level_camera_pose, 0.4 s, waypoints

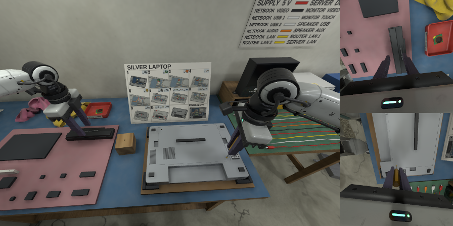R 222 402 222, 0 100 0, 18 0 98, 17. L -377 433 339, 0 100 0, -6 0 100, 46. Base. Head 0 45. Camera 1335, 0 71 71, 100 0 0
R555600305500600500518500598017 L406608335500600500494500600046 B500500500 E500500

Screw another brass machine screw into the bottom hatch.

R555599305500600500505500600000
